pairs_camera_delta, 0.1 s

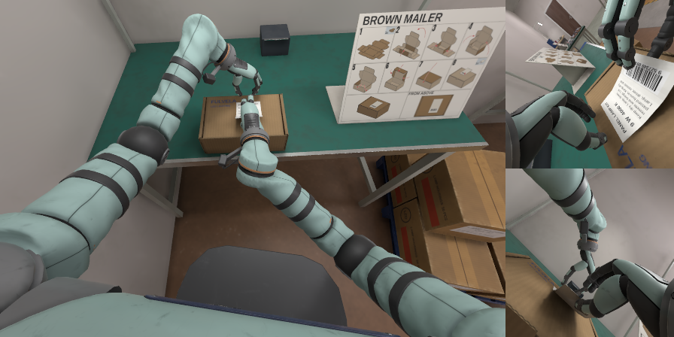R -13 -153 531, -2 -34 94, -5 -94 -34, 22, tips 13 21 104, 18 56 105, 4 57 105. L -17 -241 610, 2 37 93, -99 13 -4, 31, tips 15 -17 105, 18 -59 105, 4 -61 106. Base. Head 7 52. Camera 1312, -2 -47 -88

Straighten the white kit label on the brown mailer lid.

R: position x=-1 y=+2 z=+1 rotation rx=-0.1 ry=+0.0 rz=+0.0 grip=-1 thumb thumb_x=+0 thumb_y=+1 thumb_z=+0 | L: position x=+2 y=+18 z=-16 rotation rx=-0.2 ry=+0.2 rz=+0.4 grip=-1 thumb thumb_x=-2 thumb_y=-1 thumb_z=+0 index index_x=+1 index_y=-1 index_z=+1 | base forward=+0 left=+0 turn_left=+0.0
